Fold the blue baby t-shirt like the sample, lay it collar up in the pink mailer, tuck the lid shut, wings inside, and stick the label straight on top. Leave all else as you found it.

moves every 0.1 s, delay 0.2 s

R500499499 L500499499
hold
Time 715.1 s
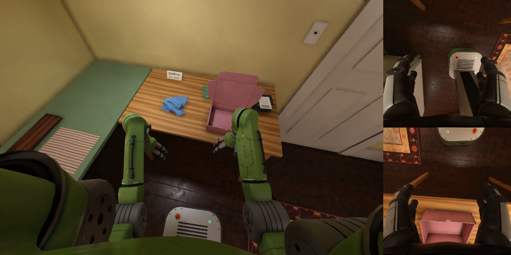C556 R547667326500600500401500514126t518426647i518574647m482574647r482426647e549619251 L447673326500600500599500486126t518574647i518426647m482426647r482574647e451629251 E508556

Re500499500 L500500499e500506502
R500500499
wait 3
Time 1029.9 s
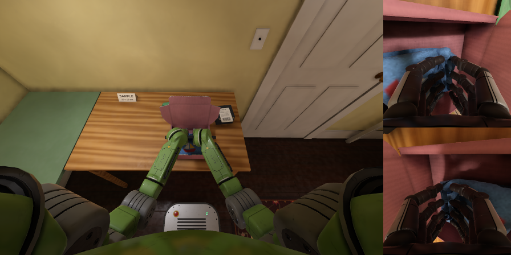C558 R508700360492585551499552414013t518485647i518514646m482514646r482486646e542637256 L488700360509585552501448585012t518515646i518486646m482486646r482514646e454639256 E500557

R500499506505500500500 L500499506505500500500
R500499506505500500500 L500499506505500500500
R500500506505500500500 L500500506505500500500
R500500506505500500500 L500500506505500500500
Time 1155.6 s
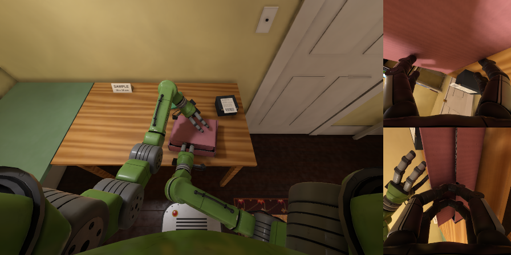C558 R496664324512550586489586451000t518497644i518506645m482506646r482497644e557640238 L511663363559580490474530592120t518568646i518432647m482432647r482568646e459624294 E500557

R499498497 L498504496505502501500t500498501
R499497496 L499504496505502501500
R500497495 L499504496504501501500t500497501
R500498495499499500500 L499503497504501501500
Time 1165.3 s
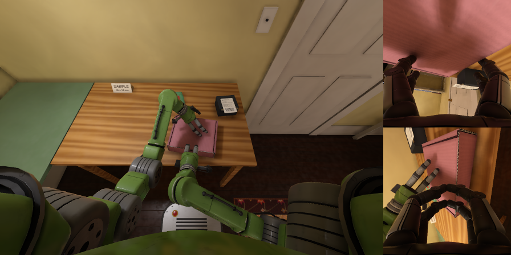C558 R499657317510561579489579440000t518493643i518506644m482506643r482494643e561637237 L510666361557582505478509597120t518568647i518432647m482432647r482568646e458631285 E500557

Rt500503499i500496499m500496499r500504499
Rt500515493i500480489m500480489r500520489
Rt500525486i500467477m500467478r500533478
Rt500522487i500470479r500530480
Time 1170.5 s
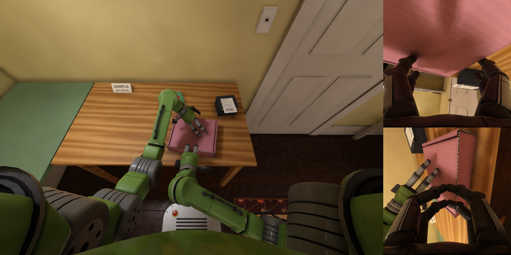C558 R499657317510561579489579440000t518495642i518505643m482505642r482495642e561637237 L510666361557582505478509597120t518568647i518432647m482432647r482568646e458631285 E500557

Rt500504498i500491496m500492496r500508496 L499491500
Rt500497501i500501501m500502501r500498501 L499487500i500499500
Rt500496502i500504502m500504502r500496502 L499488500
Rt500497501 L499491500
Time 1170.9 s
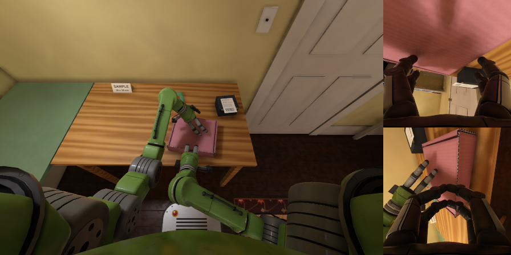C558 R499657317510561579489579440000t518492643i518506644m482506643r482493643e561637237 L510663361557582505478509597119t518568647i518433647m482432647r482568646e458630285 E500557

Rt500499500i500501500m500501500r500500501 L499494500
Rt500512494i500483491m500483491r500517491
Rt500522487i500469479m500470480r500531480 L500499499
Rt500523486i500469477m500469478r500531477
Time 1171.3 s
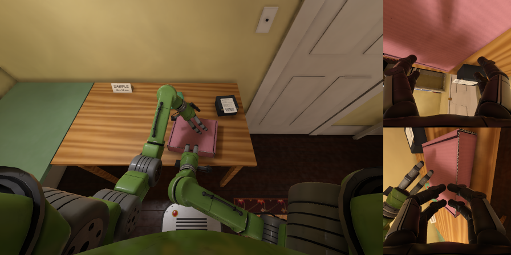C558 R499657317510561579489579440000t518492643i518506644m482506643r482494644e561637237 L510661362556582505478509597120t518568647i518432647m482432647r482568646e458630286 E500557

Rt500515491i500478486m500478486r500522486
Rt500508496i500487493m500487494r500513493
Rt500501500i500497499m500497499r500503499
Rt500496502i500505503m500505503r500496502
Rt500496501r500496502
Ri500503501m500503501r500497501
R501499499t500501500i500499500m500499500r500501500 Lt500497500i500502500m500502500r500497500
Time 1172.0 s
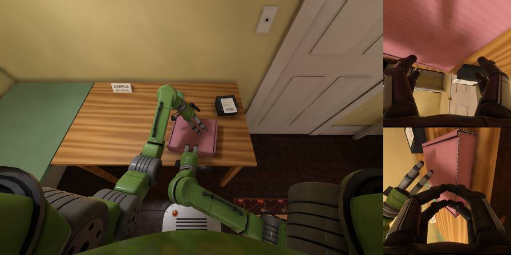C558 R499657317510561579489579440001t518491644i518508645m482508644r482492644e561637237 L510661362557582505478509597120t518568647i518432647m482432647r482568646e458630286 E500557

R507497499t500499501i500501500m500501500r500499500 L499498499500501500500t500495500i500504500m500504500r500494500
R514494500502500500500t500493502i500508502m500508502r500492502e512495493 L498496499500502500500m500504500
R523491501503500500500t500488502i500513502m500513502r500487502e518493489 L497493500501503500500t500497500i500504500m500504500r500495500
R529489503504500499500e521493485 L496492500501504500500t500498500i500504500m500504500r500495500
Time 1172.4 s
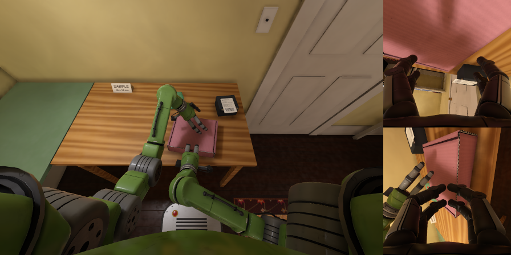C558 R502656317510561579489579440002t518490645i518508645m482509645r482491644e564636235 L510661361557582504479509597113t518564647i518435647m482435647r482564646e458629286 E500557

R531490505505500499500m500506501r500494501e520494482 L496492499501504500500i500504500m500504500r500495500
R530491507505501499500t500499500e517494480 L496492499501504500500t500498500i500504500m500504500r500495501
R529493508505501499500i500500499e514494478 L495493500501504500500t500497500i500504500m500504500r500494501
R528496508505500499500t500501500m500499500r500501500e511493477 L495493500501504500500t500497500i500504500m500504500r500495500
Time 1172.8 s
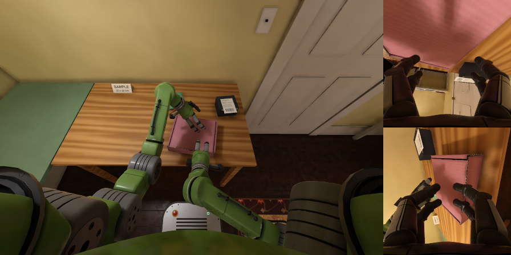C558 R515652319511555583489583446025t518479646i518521647m482521647r482479647e572634227 L508658362557582502486507599105t518561647i518440647m482440647r482557647e457628288 E500557

R528499510505500499500 L495494500501504500500t500497500i500504500m500504500
R528500512505500499500 L495494500501504500500t500497500i500504500m500504500r500497500
R527501514505500499500t500501500i500499500m500499500r500501500e490502474 L495494499501504500500t500497500i500504500m500504500r500496500e499497503
R527503517505501499500 L494495499501504499500t500496500i500504500m500504500r500495500
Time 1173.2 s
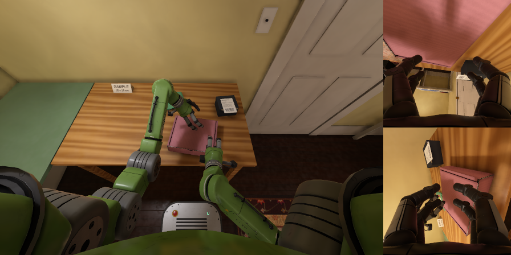C558 R526651324511551586490586450024t518480646i518520646m482520647r482480647e574631216 L506655362557582500491506599097t518558647i518444647m482444647r482552647e457626290 E500557

R527504520505501498500 L494496500501504500500t500496500i500504500m500504500
R526504521504500498500 L494496500501504500500t500496500i500504500m500504500r500496500
R524505522504500499500 L494497500501504500500t500496500i500504500m500504500r500495500
R523505524505500499500 L495496500501504500500t500497500i500504500m500505500r500495500
